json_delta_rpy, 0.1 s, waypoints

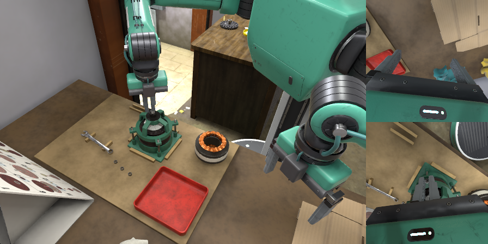R 555 -83 917, 0 -1 -100, -96 27 0, 9. L 441 369 1015, 0 0 -100, 0 100 0, 110. Base. Camera 754 502 1446, -35 -63 -69, -89 46 2

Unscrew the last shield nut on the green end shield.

{"right": {"position": {"x": 0.5, "y": 1.2, "z": -0.6}, "rotation": {"roll": 0.4, "pitch": -0.1, "yaw": 29.0}, "grip": 0.06}, "left": {"position": {"x": -0.2, "y": 0.0, "z": 0.0}}, "base": {"forward": -0.2, "left": 0.0, "turn_left": 0.0}}
